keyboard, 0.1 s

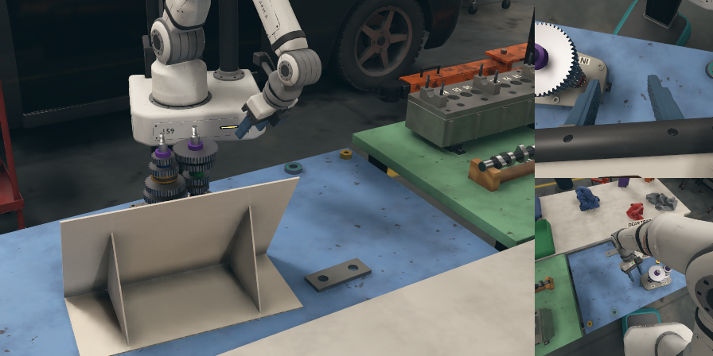R -26 695 1489, -44 80 42, 70 1 72, 51. Base. Camera 902, 1 48 88, 100 -2 0

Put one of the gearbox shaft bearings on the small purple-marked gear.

> d16 f11 w18 i1 j1 z9
